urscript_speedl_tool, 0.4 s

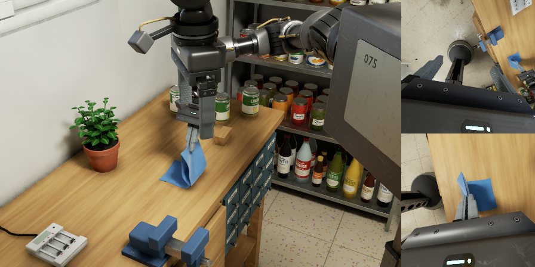R -36 722 1108, -20 91 -36, -89 -1 46, 3. L -10 331 610, 0 100 0, -29 0 96, 110. Camera 1723, 0 52 85, 100 1 0

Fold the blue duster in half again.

speedl(in_tool([-0.009, 0.069, 0.008, 0.33, 0.00, 0.15]), a=5) # right
rq_move(255) # right
speedl(in_tool([0.000, 0.001, 0.000, 0.00, 0.00, 0.00]), a=5) # left
rq_move(0) # left
